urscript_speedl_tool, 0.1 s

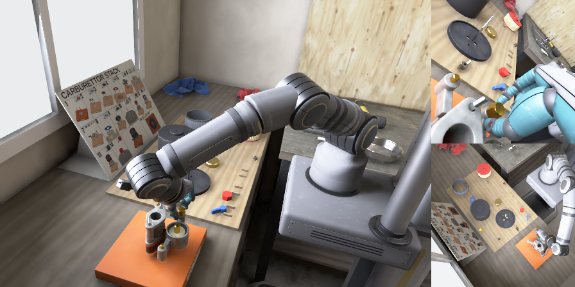R -34 497 549, 5 99 9, 49 -10 87, 13, tips 13 21 104, 13 58 105, 5 37 62. Base. Camera 1430, 4 49 87, 100 -9 0

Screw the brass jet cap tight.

speedl(in_tool([0.000, 0.002, 0.005, -0.01, 0.14, -1.37]), a=5)
rq_move(214)
set_thumb([0.000, 0.000, 0.000])
set_index([0.000, 0.000, 0.000])
set_middle([0.000, 0.000, 0.000])
set_base([0.000, 0.000, 0.00])
